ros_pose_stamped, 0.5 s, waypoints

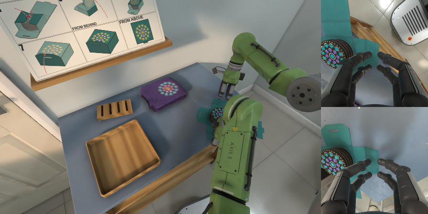R 557 -192 839, -18 14 -97, 77 -60 -22, 14, tips 18 -15 146, 18 15 146, -18 14 146, -18 -14 146. L 362 -38 838, 18 -14 -97, -77 60 -22, 12, tips 19 14 146, 18 -14 147, -18 -14 147, -18 14 146. Base. Camera 159 273 1399, 60 -19 -77, -32 -95 -2
right_pose: {position: {x: 0.5575, y: -0.1923, z: 0.8392}, orientation: {x: -0.894, y: -0.435, z: 0.050, w: 0.101}}
right_gripper: {position: 0.0135}
right_thumb: {thumb_x: 0.0184, thumb_y: -0.0148, thumb_z: 0.1464}
right_index: {index_x: 0.0184, index_y: 0.0147, index_z: 0.1464}
right_middle: {middle_x: -0.0184, middle_y: 0.0143, middle_z: 0.1462}
right_ring: {ring_x: -0.0184, ring_y: -0.0142, ring_z: 0.1464}
left_pose: {position: {x: 0.3617, y: -0.0376, z: 0.8384}, orientation: {x: -0.435, y: 0.893, z: -0.101, w: 0.050}}
left_gripper: {position: 0.0119}
left_thumb: {thumb_x: 0.0185, thumb_y: 0.0138, thumb_z: 0.1465}
left_index: {index_x: 0.0184, index_y: -0.0140, index_z: 0.1468}
left_middle: {middle_x: -0.0184, middle_y: -0.0139, middle_z: 0.1468}
left_ring: {ring_x: -0.0184, ring_y: 0.0139, ring_z: 0.1465}
base: {forward: 0.0000, left: 0.0000, turn_left: 0.000}

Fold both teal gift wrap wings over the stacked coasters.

right_pose: {position: {x: 0.5566, y: -0.1914, z: 0.8252}, orientation: {x: -0.893, y: -0.435, z: 0.050, w: 0.101}}
right_gripper: {position: 0.0152}
right_thumb: {thumb_x: 0.0184, thumb_y: -0.0155, thumb_z: 0.1462}
right_index: {index_x: 0.0184, index_y: 0.0159, index_z: 0.1464}
right_middle: {middle_x: -0.0184, middle_y: 0.0157, middle_z: 0.1462}
right_ring: {ring_x: -0.0184, ring_y: -0.0156, ring_z: 0.1463}
left_pose: {position: {x: 0.3627, y: -0.0388, z: 0.8241}, orientation: {x: -0.435, y: 0.893, z: -0.101, w: 0.050}}
left_gripper: {position: 0.0127}
left_thumb: {thumb_x: 0.0185, thumb_y: 0.0144, thumb_z: 0.1471}
left_index: {index_x: 0.0184, index_y: -0.0143, index_z: 0.1469}
left_middle: {middle_x: -0.0184, middle_y: -0.0142, middle_z: 0.1469}
left_ring: {ring_x: -0.0184, ring_y: 0.0141, ring_z: 0.1466}
base: {forward: 0.0000, left: -0.0002, turn_left: 0.000}
